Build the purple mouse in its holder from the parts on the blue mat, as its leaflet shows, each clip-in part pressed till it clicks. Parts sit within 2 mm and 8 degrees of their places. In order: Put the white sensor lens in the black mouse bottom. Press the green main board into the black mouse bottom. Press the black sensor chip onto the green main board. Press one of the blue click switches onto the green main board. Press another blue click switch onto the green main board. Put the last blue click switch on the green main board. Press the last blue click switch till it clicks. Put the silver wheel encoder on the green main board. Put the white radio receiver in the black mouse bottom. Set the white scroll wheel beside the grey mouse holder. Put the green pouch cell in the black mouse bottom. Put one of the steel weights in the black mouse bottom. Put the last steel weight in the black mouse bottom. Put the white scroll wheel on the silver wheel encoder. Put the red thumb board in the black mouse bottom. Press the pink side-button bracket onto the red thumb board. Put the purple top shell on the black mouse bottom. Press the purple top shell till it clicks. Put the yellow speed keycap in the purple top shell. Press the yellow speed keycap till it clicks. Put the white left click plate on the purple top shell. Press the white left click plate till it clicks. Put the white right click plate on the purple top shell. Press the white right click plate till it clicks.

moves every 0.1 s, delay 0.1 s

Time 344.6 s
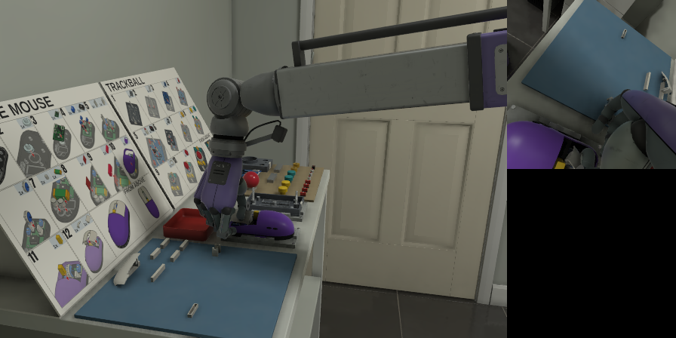C517 R493586445518590539462543418007t517529605i518566605m507536587r491532578l482533570e514525439

R502504501
R502506502
R502508502
R502510502
R503512502
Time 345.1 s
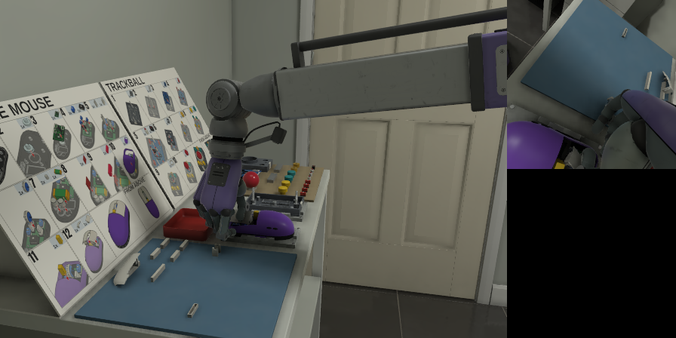C517 R493587445518590540463544418007t517529604i518566605m507536587r491532578l482533570e513525439

R503514502t502500501
R503515503
R500500502500500500500
Rt505499502
hold
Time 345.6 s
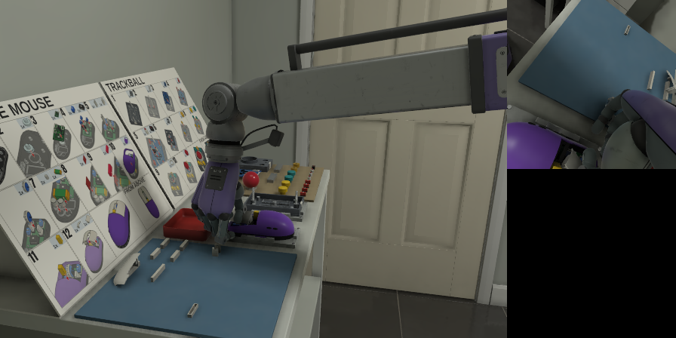C517 R492588444519589542464546419006t517530604i518566605m507536587r491532578l482533570e512526437

Rt503499501
hold
hold
R503499501
R503497501t502499501
R502496500
